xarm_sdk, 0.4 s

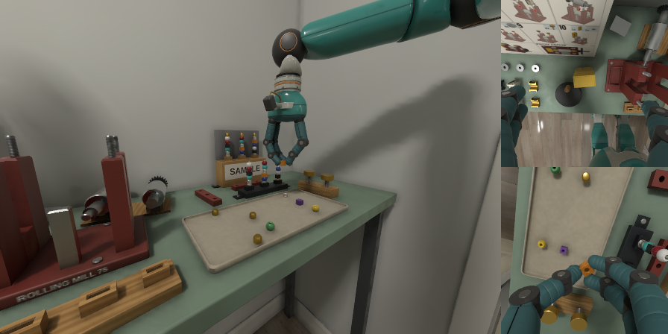R 452 -345 891, 0 0 -100, 94 33 0, 3, tips 0 -11 146, 12 12 147, -12 6 146. L 509 225 1079, 0 0 -100, 0 -100 0, 126, tips 0 75 145, 12 -74 147, -12 -74 147. Base. Head -34 10. Camera 170 -53 944, 81 -55 -18, -56 -83 0
right.set_servo_cartesian([452.2, -344.9, 891.5, -180.0, -0.1, 109.2])
right.set_gripper_position(21)
right.move_thumb(0.0, -11.1, 145.6)
right.move_index(11.5, 12.2, 147.2)
right.move_middle(-11.5, 6.0, 145.6)
left.set_servo_cartesian([509.1, 225.2, 1079.3, 180.0, 0.0, 0.0])
left.set_gripper_position(850)
left.move_thumb(0.0, 75.1, 145.4)
left.move_index(11.5, -74.0, 146.6)
left.move_middle(-11.5, -74.0, 146.6)
base.move(0.0, 0.0, 0.0)
head.move(-34.3, 10.5)

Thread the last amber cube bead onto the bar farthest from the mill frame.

right.set_servo_cartesian([487.3, -373.6, 901.0, -180.1, -0.2, 92.0])
right.set_gripper_position(0)
right.move_thumb(0.0, -5.5, 143.5)
right.move_index(11.5, 3.2, 144.3)
right.move_middle(-11.5, 4.4, 145.5)
left.set_servo_cartesian([509.2, 225.3, 1079.2, 180.0, 0.0, 0.0])
